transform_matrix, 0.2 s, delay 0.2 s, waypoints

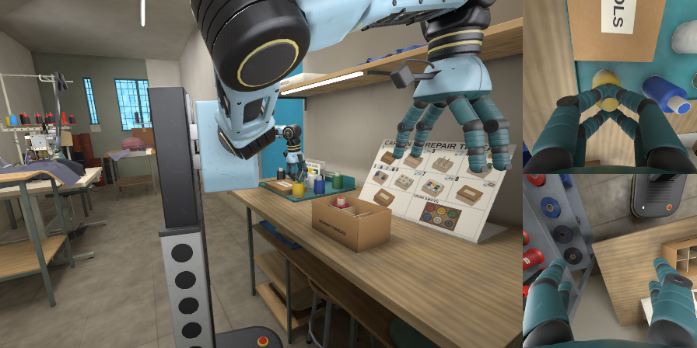R 335 -440 296, 0 0 -100, 0 100 0, 112, tips 19 -66 131, 19 66 131, -19 66 131, -19 -66 131. L 377 309 94, 12 3 -99, 96 25 12, 0, tips 19 3 130, 19 -7 131, -19 -4 131, -19 6 130. Base. Camera -2 -739 354, 19 96 -20, 98 -20 -5
right matrix: -1.000 -0.001 -0.002 0.335 -0.001 1.000 0.001 -0.440 0.002 0.001 -1.000 0.296; gripper: 0.112; thumb: 0.019 -0.066 0.131; index: 0.019 0.066 0.131; middle: -0.019 0.066 0.131; ring: -0.019 -0.066 0.131
left matrix: -0.252 0.960 0.119 0.377 0.968 0.251 0.030 0.309 0.000 0.122 -0.992 0.094; gripper: 0.000; thumb: 0.019 0.003 0.130; index: 0.019 -0.007 0.131; middle: -0.019 -0.004 0.131; ring: -0.019 0.006 0.130
base: 0.000 0.000 0.000

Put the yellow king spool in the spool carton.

right matrix: -1.000 -0.001 -0.001 0.335 -0.001 1.000 0.001 -0.441 0.001 0.001 -1.000 0.295
left matrix: -0.256 0.959 0.121 0.377 0.967 0.253 0.035 0.302 0.003 0.126 -0.992 0.115; thumb: 0.019 -0.016 0.119; index: 0.019 0.022 0.111; middle: -0.019 0.025 0.110; ring: -0.019 -0.023 0.110
